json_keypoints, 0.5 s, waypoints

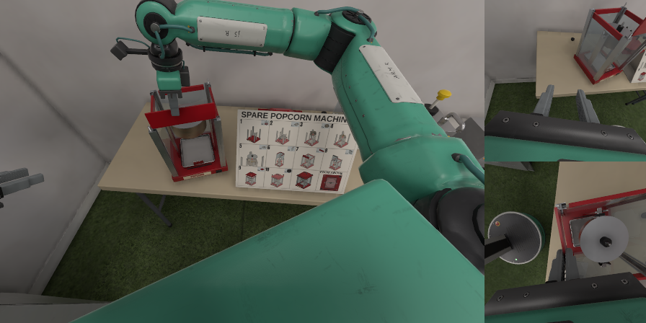R 578 -31 339, 2 14 -99, 99 -16 0, 3. L 545 338 289, 61 -55 -58, -67 -74 0, 40. Base. Head -24 54. Camera 122 -28 678, 54 -24 -81, -41 -91 0
{"right": {"points": [575.2, -47.7, 458.1, 566.7, -29.3, 339.2, 589.8, -33.1, 339.3]}, "left": {"points": [472.3, 404.3, 358.0, 524.7, 316.3, 288.7, 565.0, 360.4, 289.0]}, "base": [0.0, 0.0, 0.000], "head": [-0.418, 0.941]}

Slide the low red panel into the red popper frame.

{"right": {"points": [575.3, -47.8, 446.7, 566.5, -29.5, 327.8, 591.2, -33.7, 327.9]}, "left": {"points": [472.4, 404.1, 358.5, 524.9, 316.6, 288.6, 565.0, 360.7, 288.9]}, "base": [0.4, 0.2, 0.000]}
